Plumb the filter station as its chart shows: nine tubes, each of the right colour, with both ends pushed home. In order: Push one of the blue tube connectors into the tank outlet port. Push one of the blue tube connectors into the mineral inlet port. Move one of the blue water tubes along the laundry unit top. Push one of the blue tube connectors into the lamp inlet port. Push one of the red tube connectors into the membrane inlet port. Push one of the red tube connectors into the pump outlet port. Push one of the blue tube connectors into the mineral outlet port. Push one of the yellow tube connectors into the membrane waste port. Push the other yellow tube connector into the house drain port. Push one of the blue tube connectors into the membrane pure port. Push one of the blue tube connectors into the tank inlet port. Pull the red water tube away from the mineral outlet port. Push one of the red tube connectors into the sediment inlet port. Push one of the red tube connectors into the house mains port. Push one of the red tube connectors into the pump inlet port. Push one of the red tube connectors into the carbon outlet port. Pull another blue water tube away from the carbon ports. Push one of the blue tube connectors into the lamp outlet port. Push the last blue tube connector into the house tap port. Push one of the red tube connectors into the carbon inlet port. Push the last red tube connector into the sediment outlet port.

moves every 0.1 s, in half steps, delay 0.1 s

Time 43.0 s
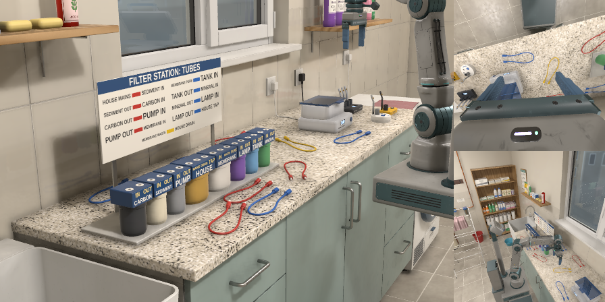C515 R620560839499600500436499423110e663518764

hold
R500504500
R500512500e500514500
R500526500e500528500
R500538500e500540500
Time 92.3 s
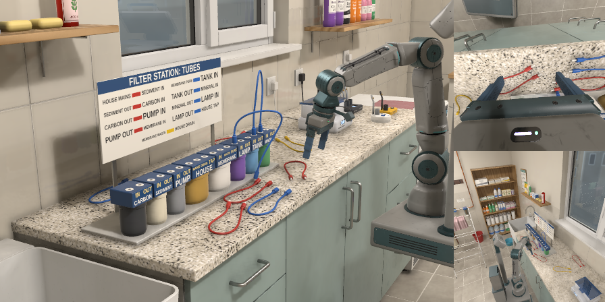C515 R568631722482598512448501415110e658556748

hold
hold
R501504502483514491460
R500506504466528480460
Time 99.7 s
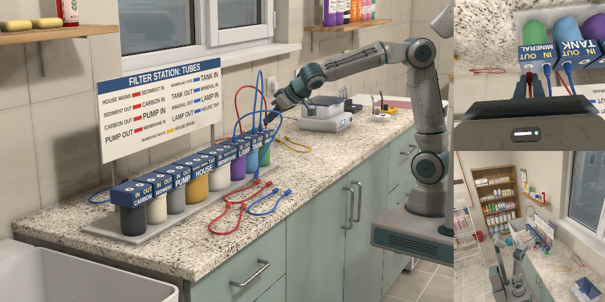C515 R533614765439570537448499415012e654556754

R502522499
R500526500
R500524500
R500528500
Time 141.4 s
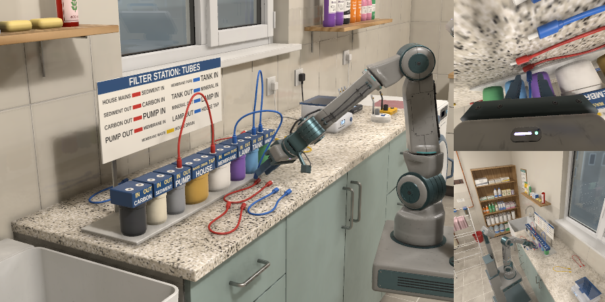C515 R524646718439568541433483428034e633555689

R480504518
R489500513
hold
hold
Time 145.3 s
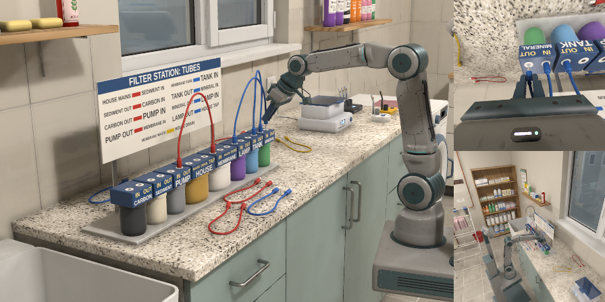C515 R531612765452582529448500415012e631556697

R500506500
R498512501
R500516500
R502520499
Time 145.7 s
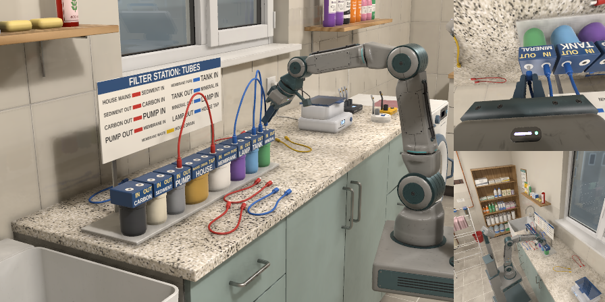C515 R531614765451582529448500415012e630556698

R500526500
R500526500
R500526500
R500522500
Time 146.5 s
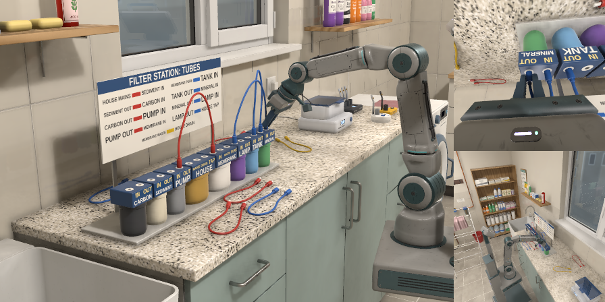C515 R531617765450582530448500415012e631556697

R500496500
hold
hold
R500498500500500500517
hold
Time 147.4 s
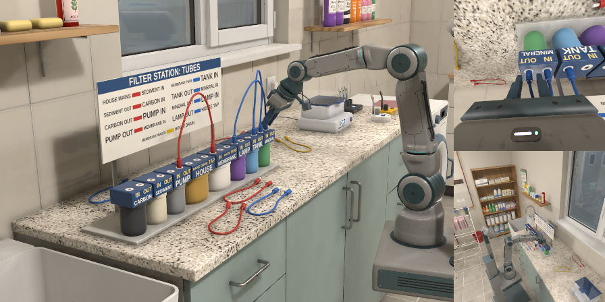C515 R531617765452583529448500415029e630556698

hold
hold
R531494494504492495500
R561488491511482487500
R566486507518470479500
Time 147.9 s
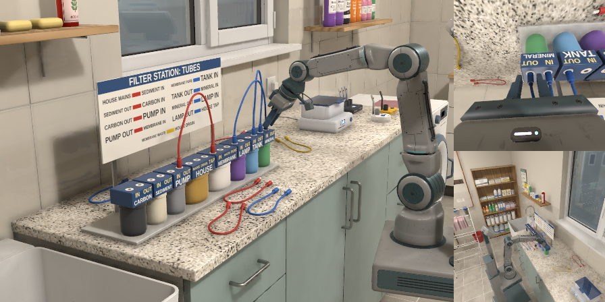C515 R535617765453583529452503413029e631556697

R545492532523458471515
R530498554527452467500
R527498565529450466500
R521502575526450465500
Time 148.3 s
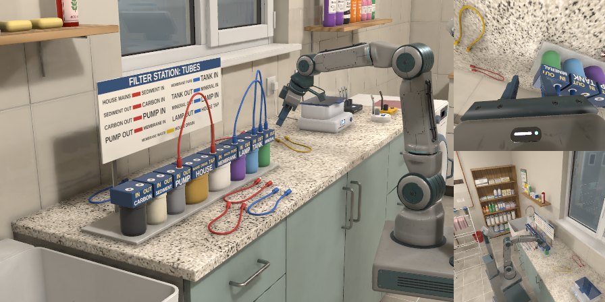C515 R545615772461587531483526405044e634556696

R517506584526452465500
R513510589527452467500
R512512592529452466500
R508516596529450466500
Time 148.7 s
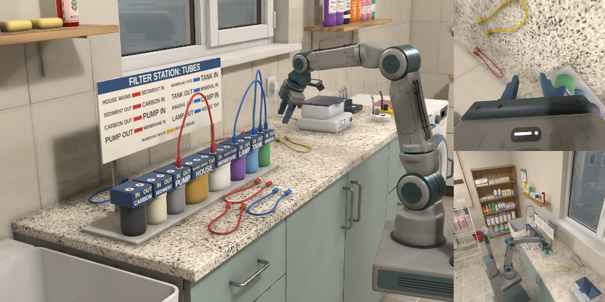C515 R548616790471589536525543414044e627558705

R507518599527450467500
R505522600528452468500
R504524598528452468500
R502528598529450466500
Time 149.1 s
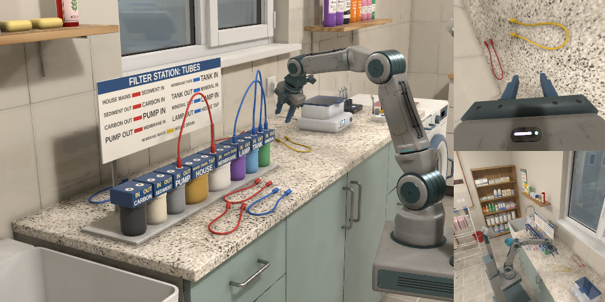C515 R549620811478587545564547439044e619562716

R502530598529450466500
R500534594528450468500
R501536591528450468500
R499538585530450467500
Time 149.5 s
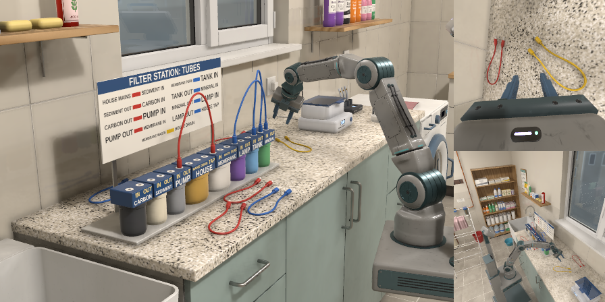C515 R550627831481582554590537477044e614569728

R498540579530452467500
R498540570528452468500
R497542561526452469500
R499546547522460474500
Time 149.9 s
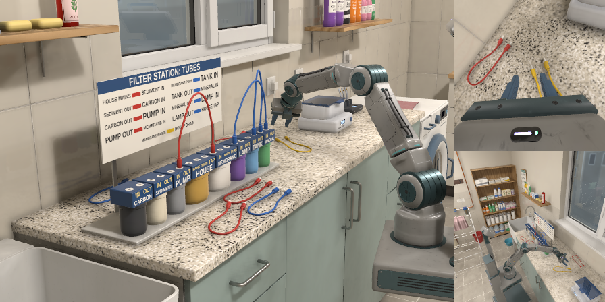C515 R550636847479575563598514516044e612576739

R497544531517470481500
R497528515510484490500
hold
hold
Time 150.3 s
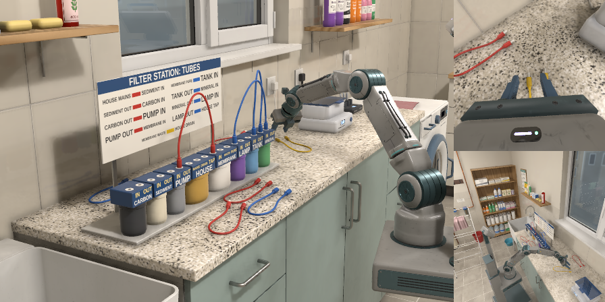C515 R549643853476571567594500534044e612580745

hold
R497516499501500502479
R497530499
R497536499
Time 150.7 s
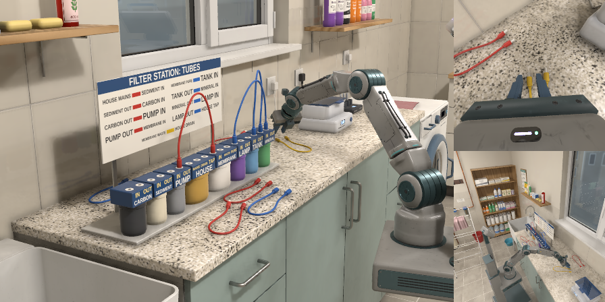C515 R549645853476570567594500534023e612580744

R497528499
R499522498
R500518500
hold
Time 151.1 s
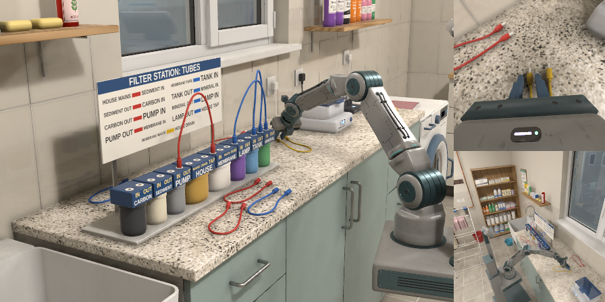C515 R549651853476570567594500534023e610581745

hold
hold
R500500500500500500476
hold
hold
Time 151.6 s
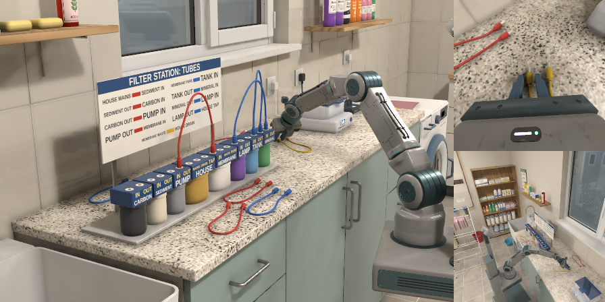C515 R549652853476570567594500534016e610582745

hold
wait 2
R504466486500508500500
R508430473502516499500
R511402455502520499500
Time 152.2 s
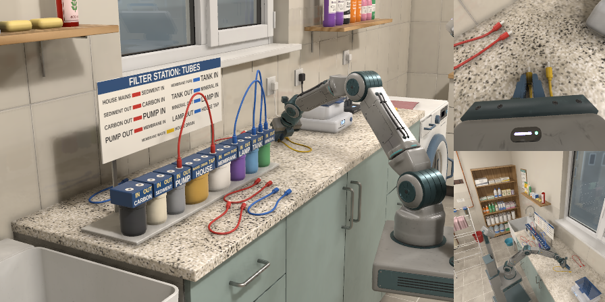C515 R549650853477570567595500532012e610581744

R516398447500522500500
R519392439500524500500
R518390435500524500500
R514394430499526498500
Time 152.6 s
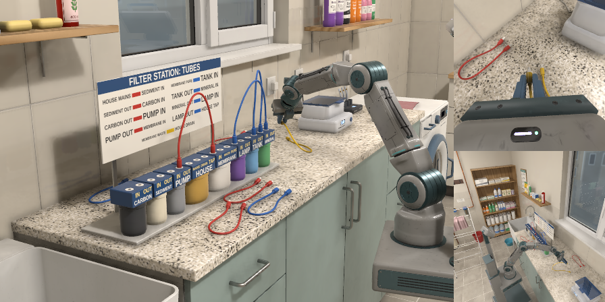C515 R552631844486570570598500519012e611571731

R515398428499528498500
R514406419500530500500
R515418412500532500500
R511448405499534498500
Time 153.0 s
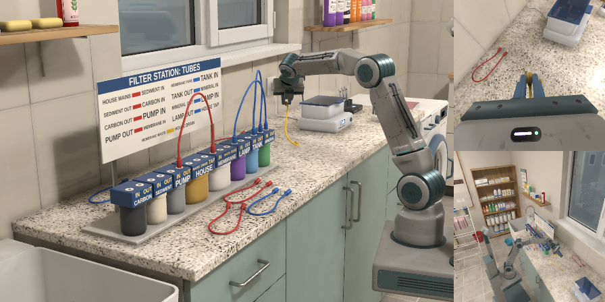C515 R555607826501570572600501498012e613565718

R508476399499536498500
R505492394494536501500
R506494391486538503500
R503494391469538510500
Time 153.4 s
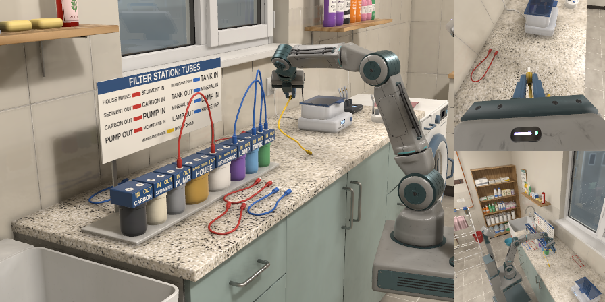C515 R557600805518571568596501474012e614562709

R498492394453538519500
R496490399445536528500
R496490406444534531500
R494488412446532535500
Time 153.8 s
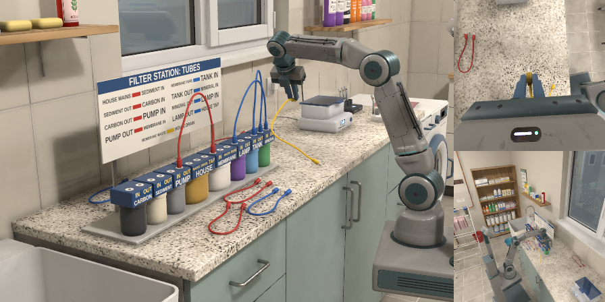C515 R557598783522589540586501449012e613562708

R493490414447530541500
R493490417449530544500
R493490417450530546500
R488492417454530549500
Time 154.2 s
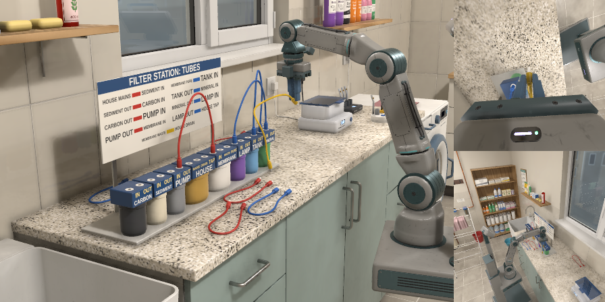C515 R556595765500600502572501431012e619560707

R487492416458530551500
R483492409461530554500
R479494404466532553500
R471496399473536550500
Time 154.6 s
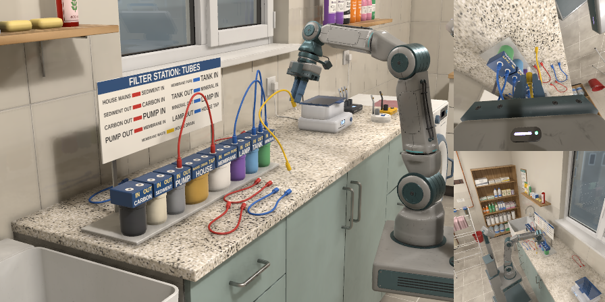C515 R554594747463590476555500417012e634556697

R463498397480536541500
R451498397489536525500
R441500402497536511500
R432506407500534504500
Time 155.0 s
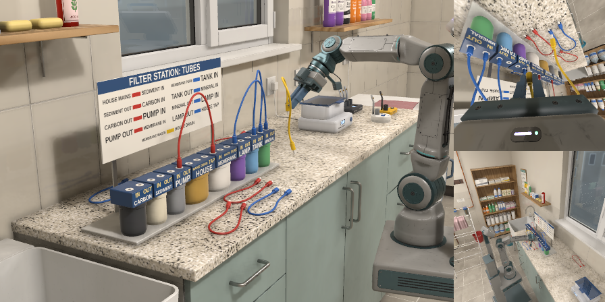C515 R546593726434571477532500405012e651555682

R425512416501532502500
R419518429500532500500
R414522440501530502500
R412526453499528503500
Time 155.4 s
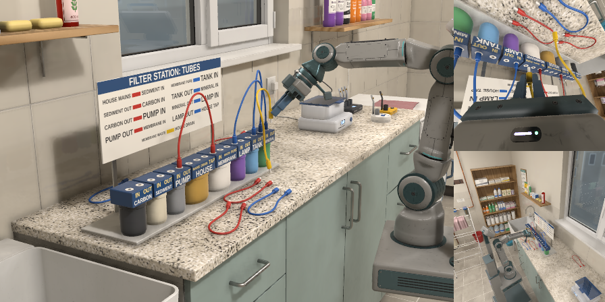C515 R531596708430571494508500400012e653556677

R410530466499526503500
R409532477500524500500
R413532487500522500500
R417528496499516503500
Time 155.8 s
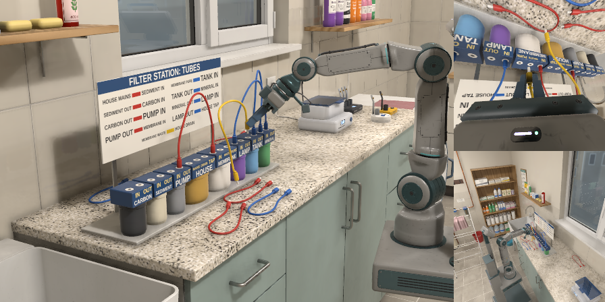C515 R513602700430571508489500401012e640555683

R423526502499510503500
R434524505
R445520508e445516545
R469512506e468510529
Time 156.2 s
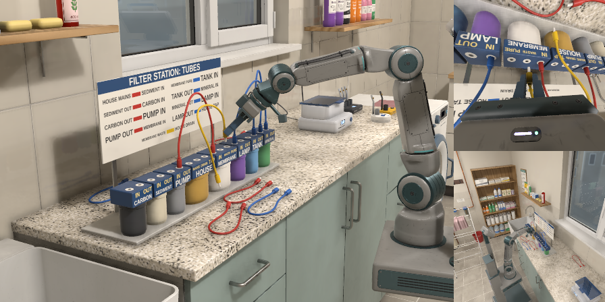C515 R498607699431571514481500402012e625557695

hold
hold
hold
hold
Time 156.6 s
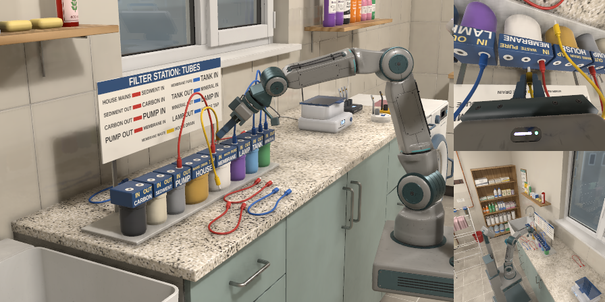C515 R493609700431571514481500402012e621558699

hold
hold
hold
R505510504500500504500
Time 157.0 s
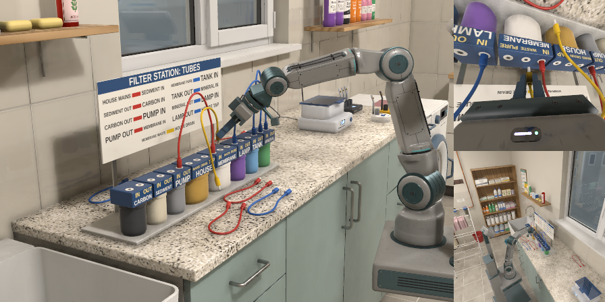C515 R493609700431571514481500402012e621558699

R508520507501500506500
R508518507500500504500
R504510503
R501508502
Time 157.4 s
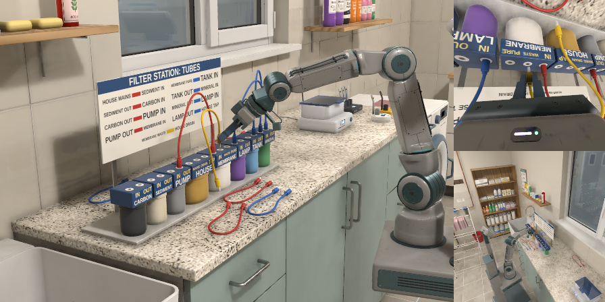C515 R494612701428568514481500402012e622558698

R500508500
R500512500
R500516500
R500520500
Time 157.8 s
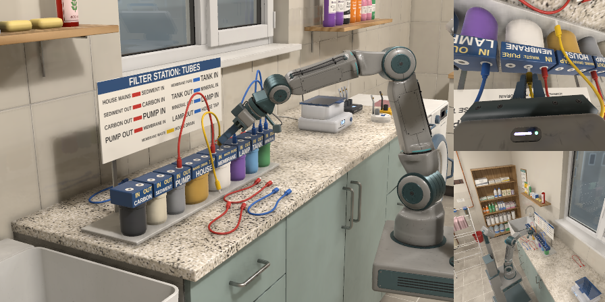C515 R494614701429569514481500402012e622558698

R499526498
R499526498
R500526500
R500522500
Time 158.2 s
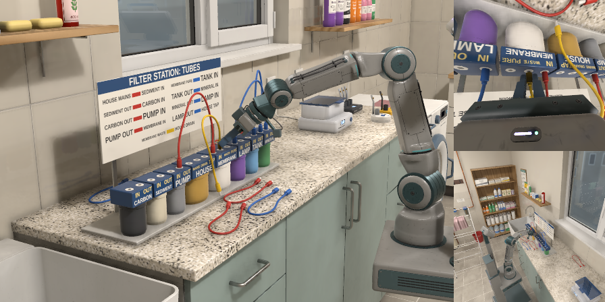C515 R494617701427567514480500402012e622558698

R500514500
R500506500
R500496500
R500494500
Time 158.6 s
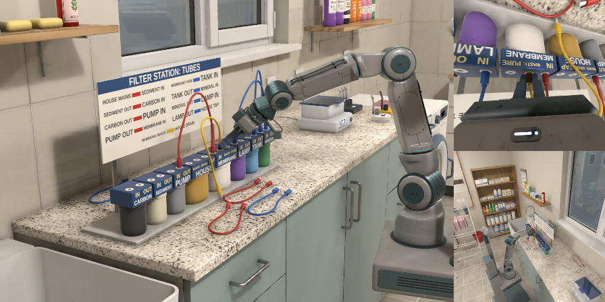C515 R494618701427567514480500402012e622558698

hold
hold
hold
hold
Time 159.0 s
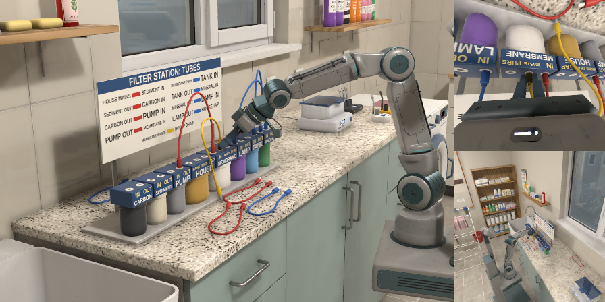C515 R494618701429569514480500402012e621558698

hold
R499494498501500502517
hold
R503500501
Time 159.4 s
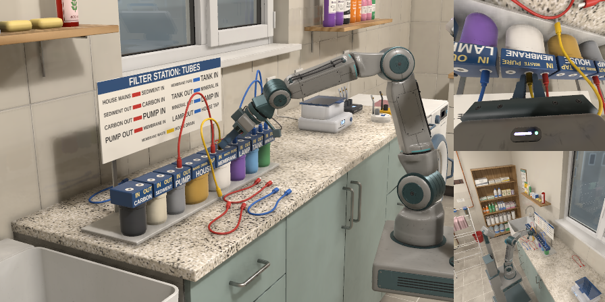C515 R494617701429569514481500402026e621558698

hold
hold
R522498495
R552496487
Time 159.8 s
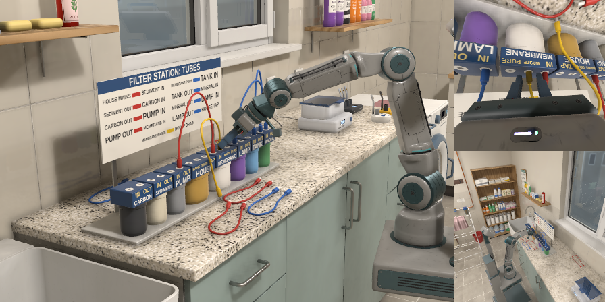C515 R494617701429569514480500402029e622558698

R575494474
R581500464500500500540
R569512452499506498540
R555524439499512498540
